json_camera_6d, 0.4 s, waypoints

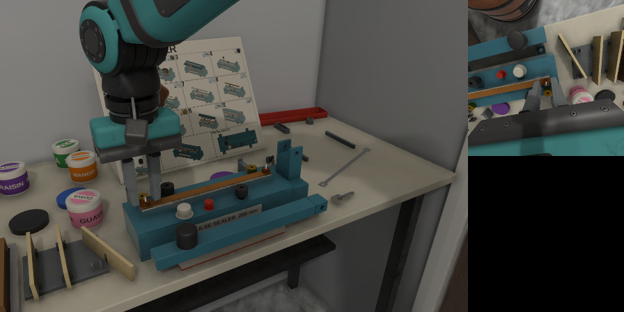R -133 55 544, 0 89 45, -87 22 -43, 21. Camera 379, 0 -89 -45
{"arm": {"position": [-0.133, 0.055, 0.544], "rotation": [0.484, 0.396, -0.780, -0.875, 0.216, -0.434], "gripper": 0.021}}

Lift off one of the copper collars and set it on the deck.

{"arm": {"position": [-0.133, 0.061, 0.547], "rotation": [0.486, 0.396, -0.779, -0.874, 0.214, -0.437], "gripper": 0.021}}
